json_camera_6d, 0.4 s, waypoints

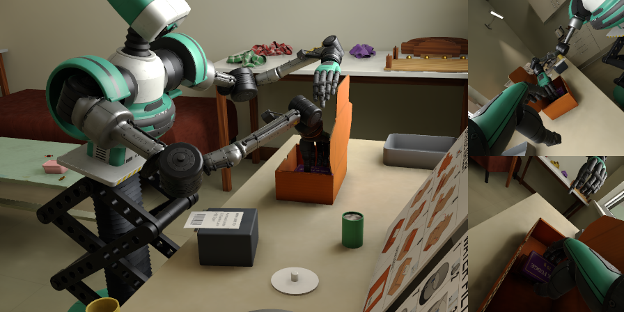R 207 31 1405, 8 92 39, 38 -39 84, 56, tips 15 9 124, 21 80 126, 4 80 125, -13 81 122, -28 77 110. L 262 -168 1597, -7 99 -8, 31 10 95, 84, tips 15 3 124, 21 -96 126, 4 -96 125, -13 -96 122, -28 -97 106. Base. Camera 1311, -6 -94 -34
{"right": {"position": [0.207, 0.031, 1.405], "rotation": [-0.924, -0.079, 0.375, 0.375, -0.387, 0.842], "gripper": 0.056, "thumb": [0.015, 0.009, 0.124], "index": [0.021, 0.080, 0.126], "middle": [0.004, 0.080, 0.125], "ring": [-0.013, 0.081, 0.122], "little": [-0.028, 0.077, 0.110]}, "left": {"position": [0.262, -0.168, 1.597], "rotation": [-0.948, -0.046, 0.316, 0.310, 0.099, 0.946], "gripper": 0.084, "thumb": [0.015, 0.003, 0.124], "index": [0.021, -0.096, 0.126], "middle": [0.004, -0.096, 0.125], "ring": [-0.013, -0.096, 0.122], "little": [-0.028, -0.097, 0.106]}, "base": [0.000, 0.000, 0.000]}

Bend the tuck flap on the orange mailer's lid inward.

{"right": {"position": [0.204, -0.028, 1.383], "rotation": [-0.917, -0.085, 0.390, 0.391, -0.386, 0.835], "gripper": 0.066, "thumb": [0.015, 0.005, 0.124], "index": [0.021, 0.087, 0.126], "middle": [0.004, 0.087, 0.125], "ring": [-0.013, 0.087, 0.122], "little": [-0.027, 0.086, 0.109]}, "left": {"position": [0.297, -0.159, 1.589], "rotation": [-0.909, 0.151, 0.390, 0.411, 0.154, 0.899], "gripper": 0.084, "thumb": [0.015, 0.003, 0.124], "index": [0.021, -0.096, 0.126], "middle": [0.004, -0.096, 0.125], "ring": [-0.013, -0.097, 0.122], "little": [-0.028, -0.097, 0.106]}, "base": [0.000, 0.000, 0.000]}
